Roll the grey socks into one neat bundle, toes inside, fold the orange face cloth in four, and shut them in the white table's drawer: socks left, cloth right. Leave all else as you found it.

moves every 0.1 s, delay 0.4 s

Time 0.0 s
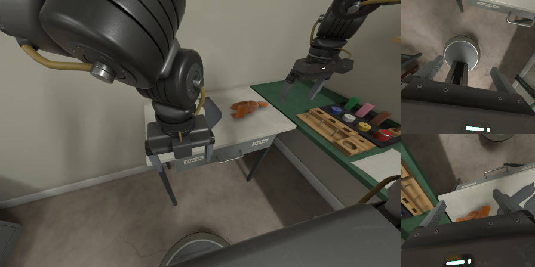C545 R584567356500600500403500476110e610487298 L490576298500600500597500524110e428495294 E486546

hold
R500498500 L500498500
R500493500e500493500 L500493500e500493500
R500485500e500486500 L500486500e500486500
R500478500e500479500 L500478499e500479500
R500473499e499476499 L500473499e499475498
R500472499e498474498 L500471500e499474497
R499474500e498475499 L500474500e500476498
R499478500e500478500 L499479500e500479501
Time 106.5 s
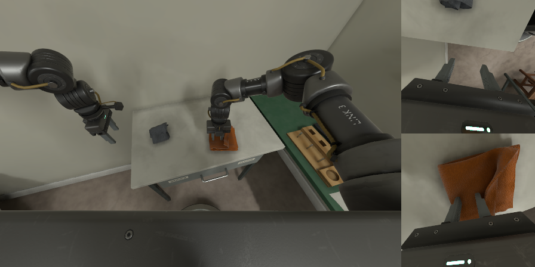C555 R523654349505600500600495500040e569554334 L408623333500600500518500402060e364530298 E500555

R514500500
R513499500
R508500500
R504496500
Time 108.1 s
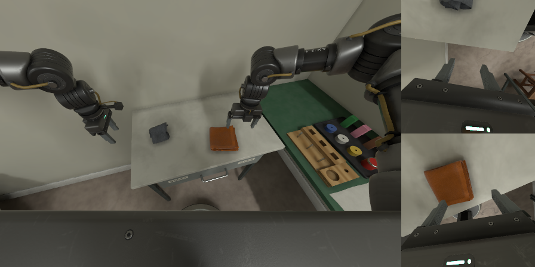C555 R547628349500600500600500501104e597534326 L407622333500600500518500402060e364530297 E500555

R500500500
hold
R501501500
hold
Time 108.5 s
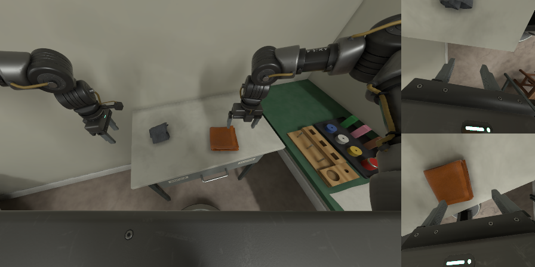C555 R547628349500600500600500501104e598534326 L408623333500600500518500402060e364530297 E500555

hold
hold
hold
B499500500
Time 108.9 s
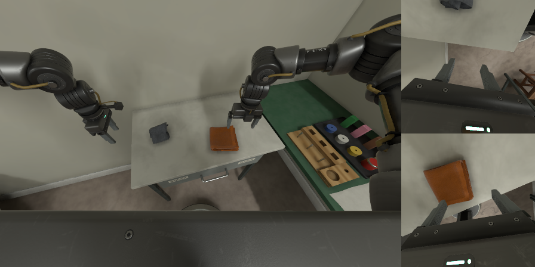C555 R547628349500600500600500501104e598534326 L408623333500600500518500402060e364530297 E500555

B491500500
B476500500
B460500504
B449499510
B446499511
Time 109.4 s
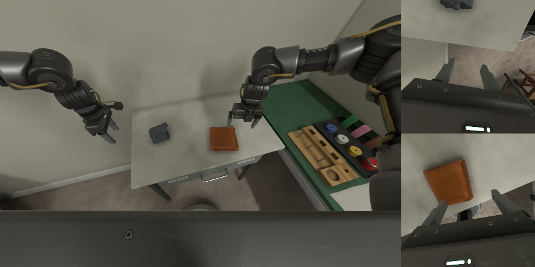C555 R547628349500600500600500501104e598534326 L408623333500600500518500402060e364530297 E500555

B449498509
B461498507
B478498505
hold
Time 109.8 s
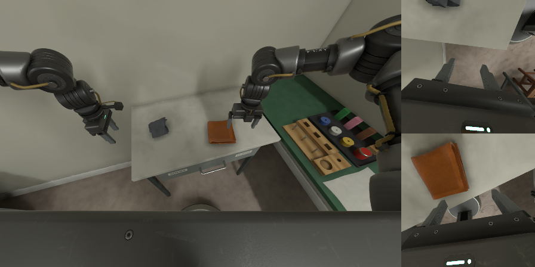C555 R547628348500600499600500501104e598534324 L407623332500600499517499402060e364530296 E500555

hold
hold
hold
R501498498
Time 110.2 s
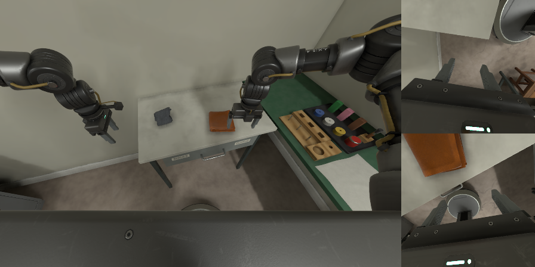C554 R547627350500600501600500501104e598534327 L408622333500600500518500402060e364530299 E500555

hold
hold
hold
hold
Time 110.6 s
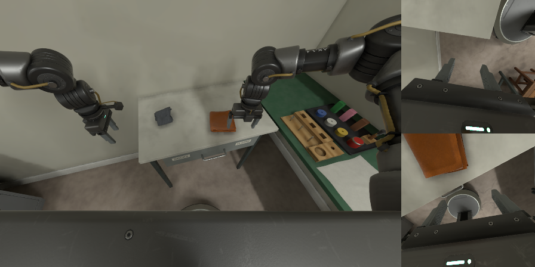C555 R547628349500600500600500501104e598534325 L408623333500600500518500402060e364530297 E500555

hold
hold
R495512489506512502460 L509502513500499500540 B500500500
R490525478511523504460 L518504526500497500540
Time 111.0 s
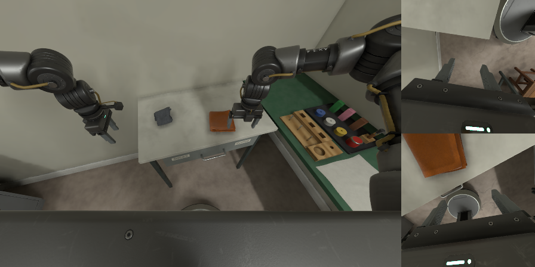C555 R548628349500600500600500501104e598534326 L408623333500600500518500402060e364530297 E500555

R487534470514530507460 L525505534500497500540
R487533471514530509460 L526505534500497500540
R487533470514530511460 L525505534500497500533
R485533471513530512466 L524505533500496500500
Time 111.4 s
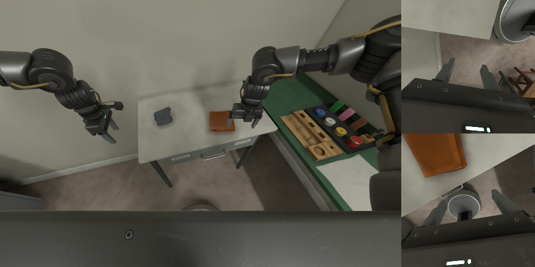C555 R547629348499600503600501496104e599535326 L408623334500600500518500402060e365530299 E500555

R484535474513530513500e478540508 L524505533501496500500e533502524
R483537481512529514500e471544507 L524505534501497500500e533503522
R482539489512528516500e473550503 L524506534501497500500e534505521
R481541495512527518500e479556497 L524505534500497500500e535507521
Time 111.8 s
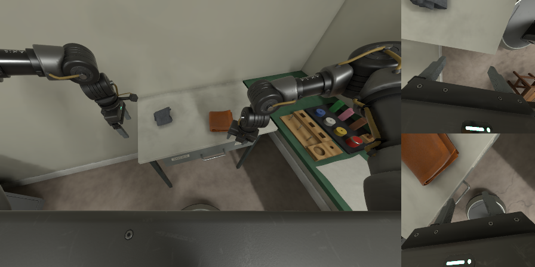C555 R542642337494597523590515459059e600548327 L418625347500600499522499402100e376531310 E500555

R481539502511525518500 L523505531500497500500e534506518
R482538506510523518500e512555481 L522504530501497500500
R486535512508518515500e521540479 L521504528501497500500
R492532515505512509500 L519504526
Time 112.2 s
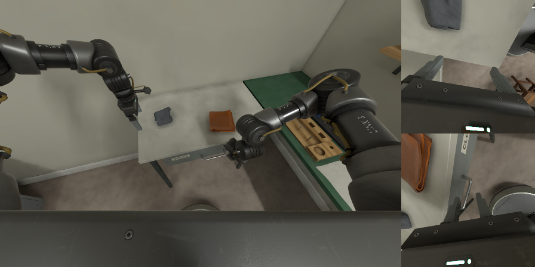C555 R535656329488590542563539433036e591566329 L428627361500600500527500404110e390532320 E500555

R493529519504507506500e496506499 L519504526500498500500
R491526522502503504500e493505500 L519504528500497500500
R492523523501501502464e498511496 L520505529501496500500
R496514517e501508496 L515503520
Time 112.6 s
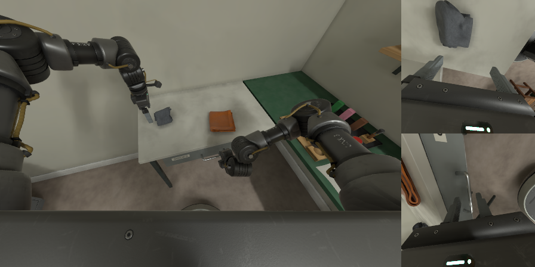C555 R528672330484581557529559425036e592586323 L436629373500600500531500405110e404535326 E500555

Re502504498 L508501509
hold
hold
hold
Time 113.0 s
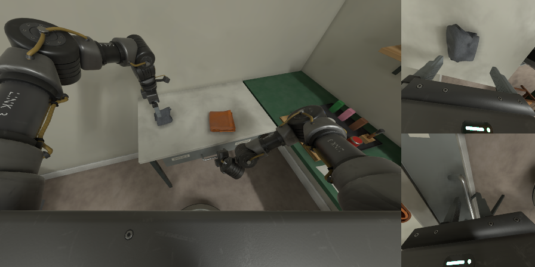C555 R526683337484578561520563425036e591590322 L444631383500600500534499406110e419539331 E500555

hold
hold
R501499494499500500500e508506494
R504500486497500500500e516512488
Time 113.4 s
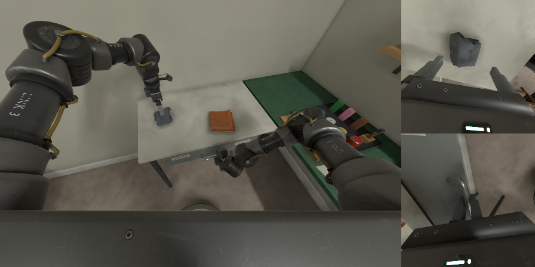C555 R526685339484578560521563425012e591591321 L446631386500600500535500406110e422540332 E500555

R507500475494500499500
R510501462491500498500
R513501450488500497500
R515502443486500497500e515527476
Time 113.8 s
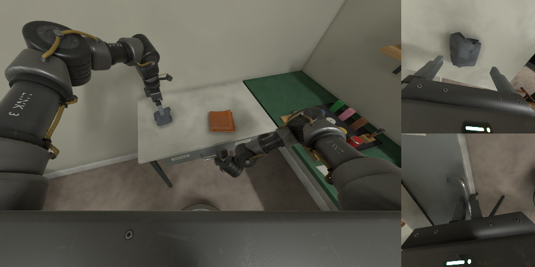C555 R525685339484578560521563425012e592592321 L446631386500600500535500406110e422540332 E500555

R516502439484500497500e506526480 L501498498
R515502440484501497500e493519491
R515502440484500497500e482508502
R514502441484500497500e474494514 L500498498
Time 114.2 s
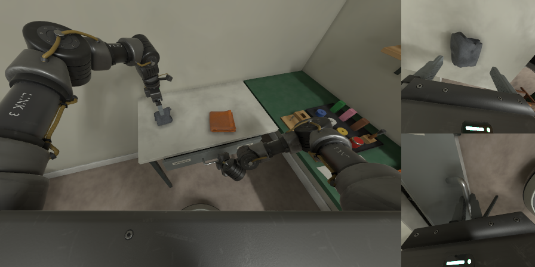C555 R528685329486583554522556420012e598598314 L446631385500600500535500406110e422540331 E500555

R515503439483500497500e469485521
R515503438482500496500e468484520 L500498498500500500500
R515503439482500496500e475493511 L500499498
R514503442484500496500e481500505
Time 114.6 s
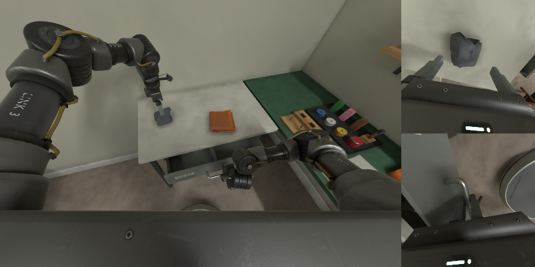C555 R534685310490592539524540412012e597605310 L446631385500600500535500406110e422540331 E500555

R511503450486501497500e485502502
R509503459488501498500e491503500
R505503472e499504498
R503503482e503505497
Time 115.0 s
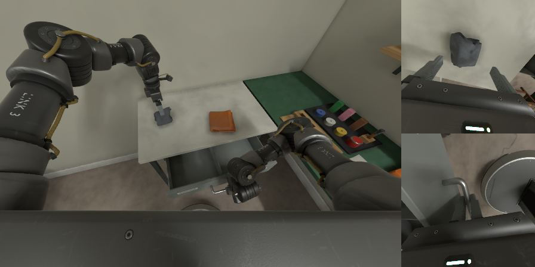C555 R539685291495598521526522406012e585599318 L446631385500600500535500406110e422540331 E500555

R501503488496501500500e505504496
hold
hold
R500503493497501500522
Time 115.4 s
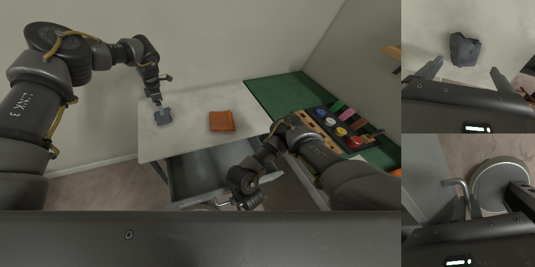C555 R543685278498599510527510404012e579599320 L446631385500600500535500406110e422540331 E500555

R499503496
hold
R499497501
R496483500e483486512
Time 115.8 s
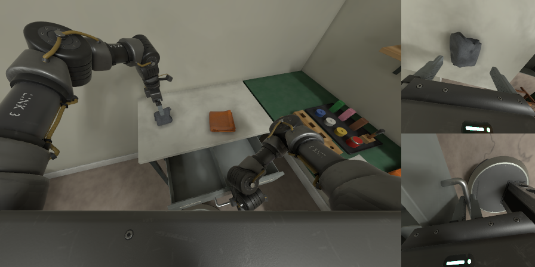C555 R543685278498600510527510404012e579599320 L446631385500600500535500406110e422540331 E500555

R494468499498500500500e462468520
R493458497494500498500e462456524
R493457496489500496500e478451521
R492458495485500496500
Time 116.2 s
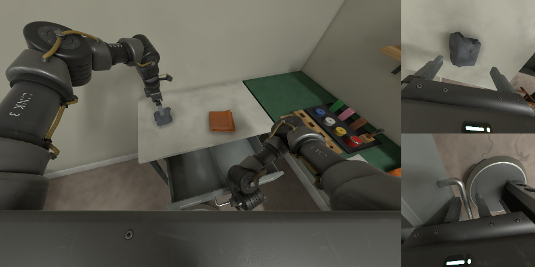C555 R542686278498600507526508404034e580599320 L446631386500600500535500406110e422540332 E500555

R492458498484502496524
R489457517490512496500
R487458539498524496500
R484461556503532496500
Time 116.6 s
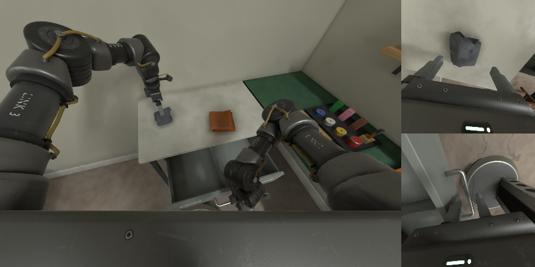C555 R540672277500600500526500403034e569585328 L446631386500600500535500406110e422540332 E500555

R485467561503533497500
R485476564503533498500e519462498
R485484567504533498500
R485491569504533497500
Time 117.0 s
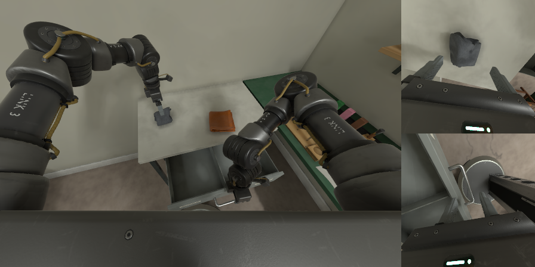C555 R536655282504599487511486402058e571564333 L446631386500600500535500406110e422540332 E500555

R485494569504532497500
R485495570504533498500
R486495570504533499500e488496501
R486496569504533499500
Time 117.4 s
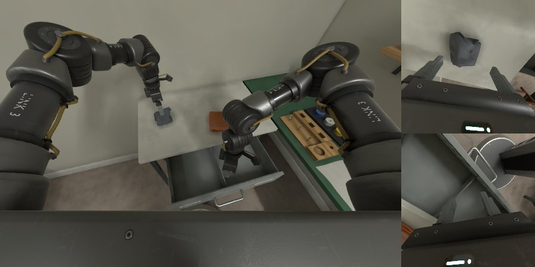C555 R530645307502599490466491406058e578548332 L446631386500600500535500406110e421540332 E500555

R486496570504533499500
R485496569504533499500
R485496568504532499500
R486497563504529499500
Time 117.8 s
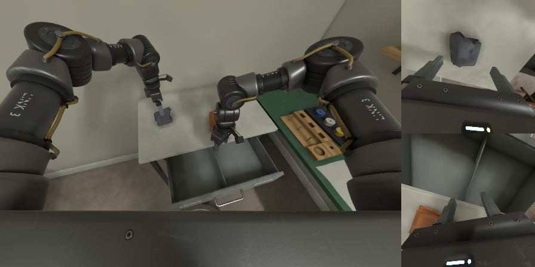C555 R524642335502600493428496430058e577546333 L446631386500600500535500406110e422540332 E500555

R488497558503527500500e450506497
R491498544503521500500
R494498525503512500500
R498501507
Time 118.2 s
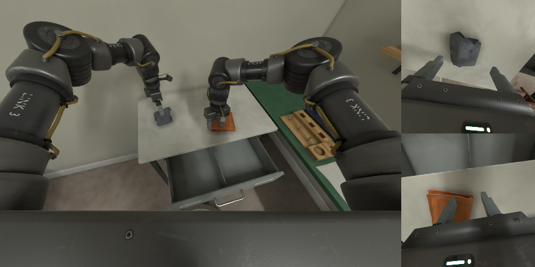C555 R518640362500600496405499468058e565547333 L446631386500600500535500406110e422540332 E500555

hold
R501501500
hold
hold
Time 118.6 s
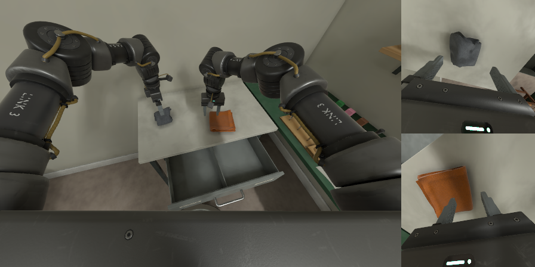C555 R515639379499600499400499497058e549550332 L446631386500600500535500406110e422540332 E500555

hold
hold
R501507500 L500513502
R501515501 L499526504
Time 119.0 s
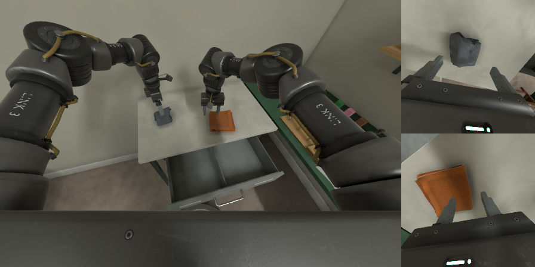C555 R514639380500600500400500497058e549550332 L446631386500600500535500406110e422540332 E500555

R501520501 L498535504
R502519503 L498535505
R502518502 L499535505
R502518501500500500500 L499534504
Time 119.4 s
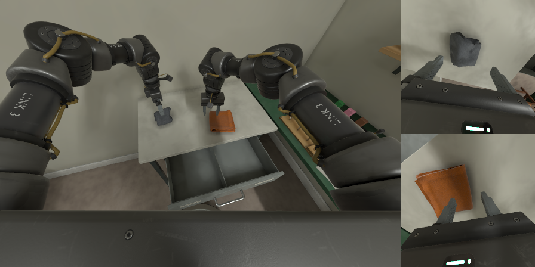C555 R514639380500600500400500497058e549550332 L446632386500600500535500406110e422541332 E500555

R501523500 L500531503
R501526500500500500481 L500527501500500500477
R503519500 L500518500
R508508500500500500462 L500507500500500500460
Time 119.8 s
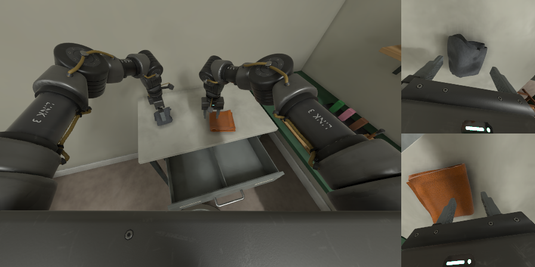C555 R515647380500600500400500497058e547556331 L445646388500600500535500406110e426552333 E500555

R510503500 L500500500501500500490
R510503500500500500477 L500500501500500500490
R509503500 L500500501500500500490
R509504500 L500501501500500500490
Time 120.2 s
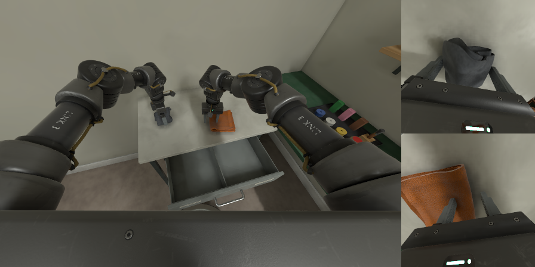C555 R516655381500600500400500497051e545563330 L445657388500600499535499406097e430561333 E500555

R509504500 L500500501500500500490
L501500500500500500490
L501500500500500500490
R501504500499500500493 L500500501500500500490
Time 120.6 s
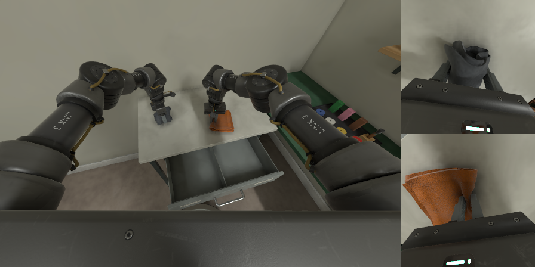C555 R519655381501600500400501497015e548562332 L445657389500600500535500406060e430561333 E500555

R501503500499500500493 L500500501500500500490
R501504499500500500493 L501500501500500500490
R501504499500500500495 L500500501500500500490
R501504499500500500495 L501500500500500500490
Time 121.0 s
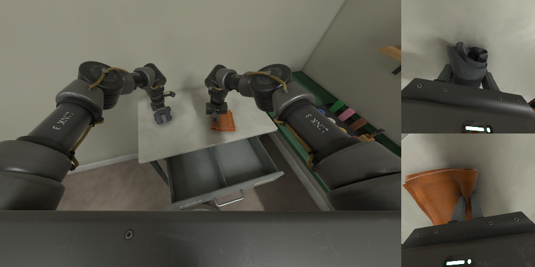C555 R521655381500600500400500497015e550562332 L445657389500600500535500406053e430561333 E500555

L500501500500500500490
L500501500500500500490
L500501501500500500490
hold
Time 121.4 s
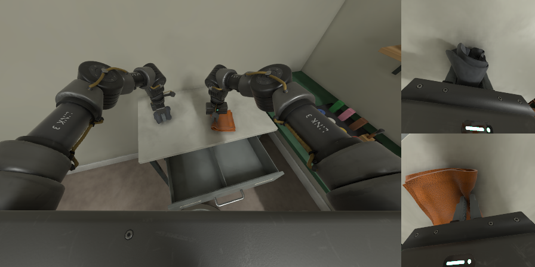C555 R521655381500600501400500497009e551562332 L445656389500600500535500406034e430561333 E500555

hold
R502501499 L500499500
R508485499 L500488499500500500494
R514467499e524470504 L501475498
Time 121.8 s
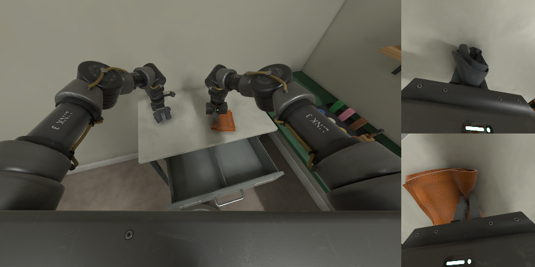C555 R521655381500600501400500497008e551562332 L445656389500600500535500406020e429561333 E500555

R521454499e532461505 L502466496
R525453496e534461502 L503464491
R529456495 L503467486
R532459495 L504470483
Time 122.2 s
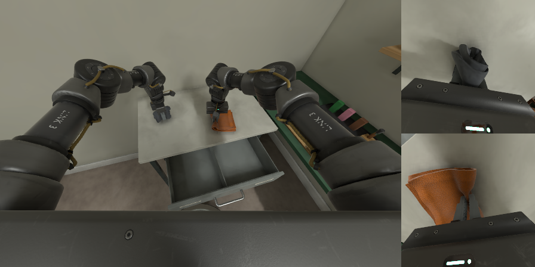C555 R523652381500600500400500497008e552560332 L445654388501600500535500406020e429559333 E500555

R535461495 L505473479
R534466494 L506476478
R524477495 L504484484
hold
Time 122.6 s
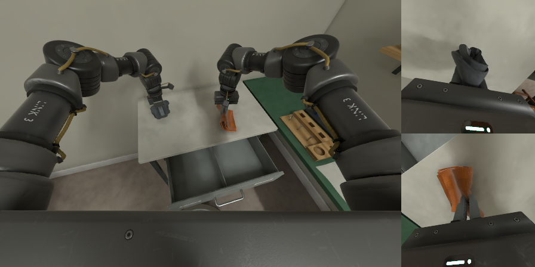C555 R533634380500600501400500497008e566546333 L446641385500600501535500406020e422549333 E500555

hold
hold
hold
hold
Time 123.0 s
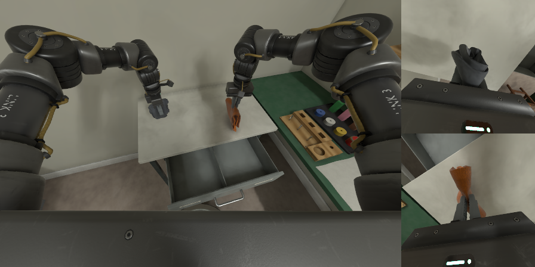C555 R544623378500600500400500497008e579536332 L448632378500600501535501406020e414541331 E500555

R501499499 L501499499
R501499499 L502499499
L502500499
hold
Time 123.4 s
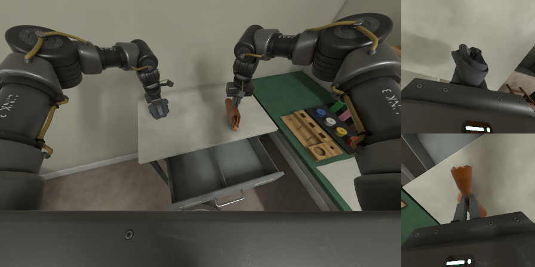C555 R544623378500600500400500497008e579536331 L448633377501600500535500406020e415541330 E500555

hold
hold
hold
hold
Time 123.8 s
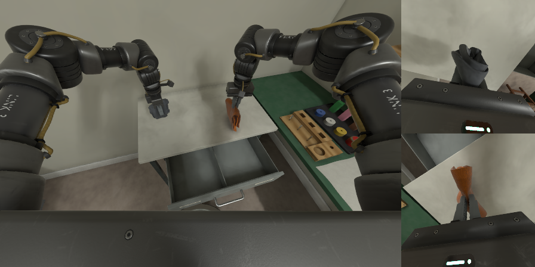C555 R544623378500600500400500497008e580536331 L448633377500600500535500406020e415541330 E500555

hold
hold
hold
hold
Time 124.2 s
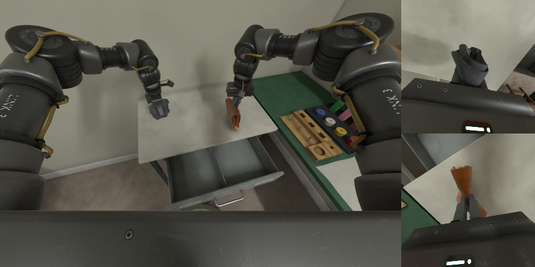C555 R544623378500600500400500497008e580536331 L448633377500600500535500406020e414541331 E500555

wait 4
R514499482500497500500 L513500483500501501500
R529499464500495500500e550491487 L527500466500502501500
R540499452500493501500 L537500454500503500500
R541499450500493501500 L538498453500503500500
R539499451499493500500e551488476 L536500454500503500500
R536500452499493499500e545486474 L535501456499503500500e515493503
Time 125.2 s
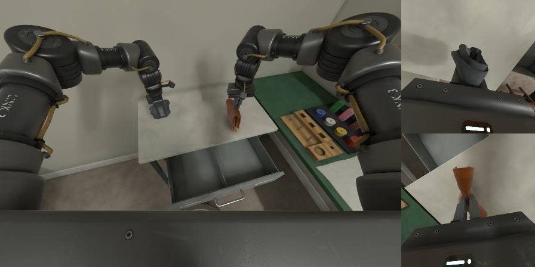C555 R547623373501600500400501494008e583536330 L452633373500600500535500406020e415541330 E500555

R535504452499493500500e543492473 L534502456499503500500e520492503
R535509452499493500500 L535501454499503500500e523494503
R532522457499493500500 L536501454500503500500
R524535464499493500500 L536502455500503500500
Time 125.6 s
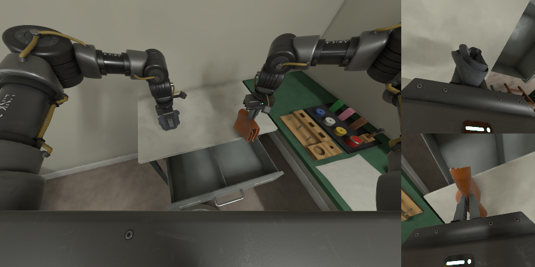C555 R562623355500600501401500486008e605533322 L465633356500600501531501405020e414541331 E500555

R513548474 L532507455
R504555482 L529512454
R500558488 L524520454
R497556490 L519526457e531521502
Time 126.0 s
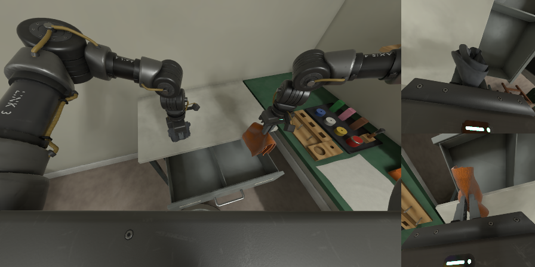C555 R575628338500600500403500477008e622532312 L479633338500600501527501404020e423538332 E500555

R490546491501499500500 L511533471
R482533493 L504536488
R477525494 L499539499
R476523495 L498538501
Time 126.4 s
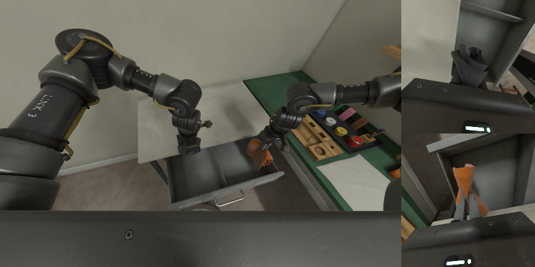C555 R577649331500600499403500475008e626546312 L490639320500600500527500404020e436543333 E500555

R476523494 L499539500
R477524493 L500538500
R477523493 L500539500
R476523493 L500538498
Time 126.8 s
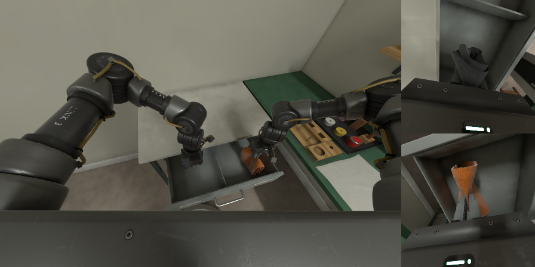C555 R570664328500600500403500474008e620558316 L492654315500600500527500404020e442555333 E500555

R476523494 L501537493
R476523494 L503535488
R476522493e475519507 L506531480
R476522493e474519506 L507526474
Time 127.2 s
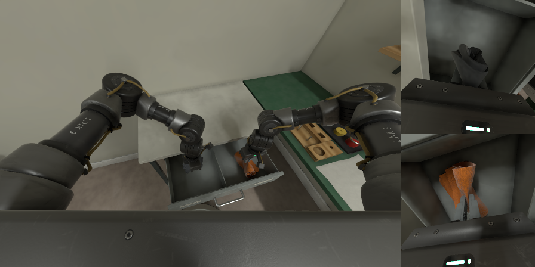C555 R561673325500600500403500474008e612567320 L492669315499600500527500404020e442568332 E500555

R476522493e476522503 L508523471
R477520494500500500540e479524500 L507521472500500500540
R484514495500500500540 L505515481500500500540
R494506498500499500540 L502506492500501500540
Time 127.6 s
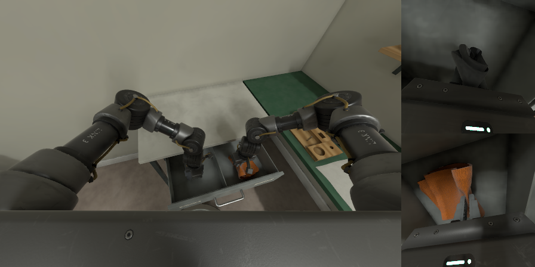C555 R552682323500600500403500474008e603575323 L493683309500600500527500404020e444580329 E500555

R499501500500499500534 L500500500500501500540
L500499500500500500533
hold
hold
